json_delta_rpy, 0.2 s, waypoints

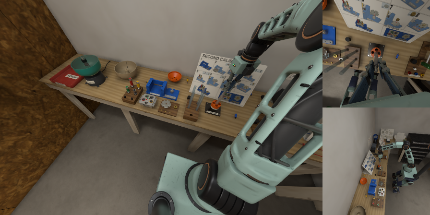R 540 -69 225, -1 -1 -100, 43 -90 0, 15. Base. Camera -12 158 678, 54 18 -82, 32 -95 0

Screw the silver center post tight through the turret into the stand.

{"arm": {"position": {"x": 0.0, "y": 0.5, "z": -0.7}, "rotation": {"roll": -0.3, "pitch": -0.1, "yaw": -5.4}, "grip": 0.22}, "base": {"forward": -0.2, "left": 0.0, "turn_left": 0.0}}
